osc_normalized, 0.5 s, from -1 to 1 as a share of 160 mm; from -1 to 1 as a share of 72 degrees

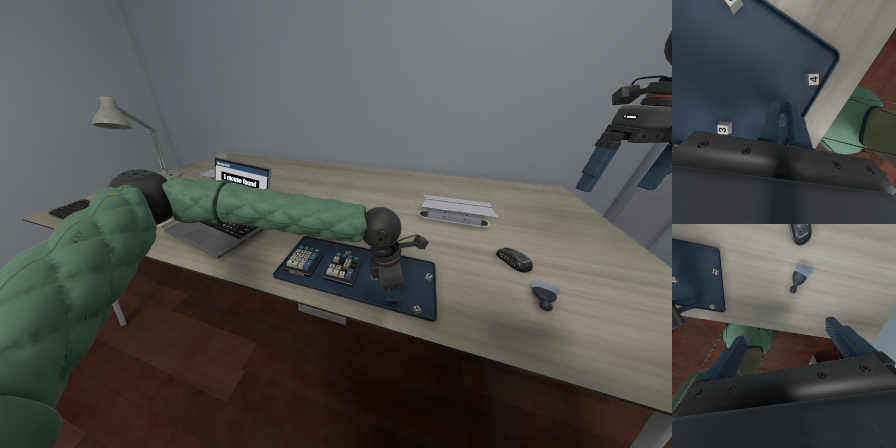R 491 -531 1091, 0 0 -100, 0 -100 0, 110. L 538 -188 782, -3 -29 -96, -99 12 0, 13. Camera 149 -11 1239, 85 -5 -53, -6 -100 0

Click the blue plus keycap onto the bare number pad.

[-0.002, 0.002, 0.002, 0.000, 0.000, 0.000, -1.00, 0.363, 0.272, 0.218, 0.000, 0.003, 0.483, 1.00]
